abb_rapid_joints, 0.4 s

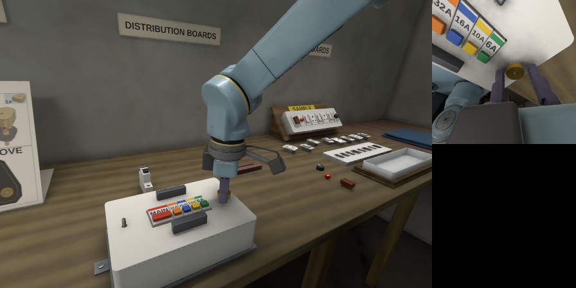R joints 43 12 56 127 -28 54 -48, 406 37 90, 0 0 -100, 82 -58 0, 38. Torso joints 395. Camera 106 238 333, 81 -48 -35, -49 -87 6
MoveAbsJ [43.3,12.2,55.8,127.4,-28.2,54.2,-47.7], vmax, fine, tool0;
g_MoveTo 37.5;
Set_torso [394.7];

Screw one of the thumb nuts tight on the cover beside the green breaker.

MoveAbsJ [53.6,15.3,66.7,127.6,-33.9,55.8,-85.6], vmax, fine, tool0;
